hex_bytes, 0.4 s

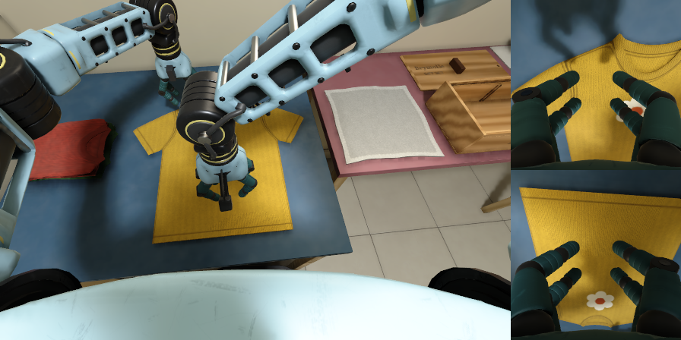R -55 427 190, 0 100 0, -99 0 -17, 36, tips 19 -26 131, 19 26 131, -19 26 131, -19 -26 131. L -202 472 494, 0 100 0, 100 0 9, 36, tips 19 26 131, 19 -26 131, -19 -26 131, -19 26 131. Base. Head 0 62. Camera 1308, 0 88 47, 100 0 0

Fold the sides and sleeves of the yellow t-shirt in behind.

7F188D8078077FD5E7AE6800800800800800800800800800800800800806805820800800800AD0800800800800800800800800800800800800800800800800800
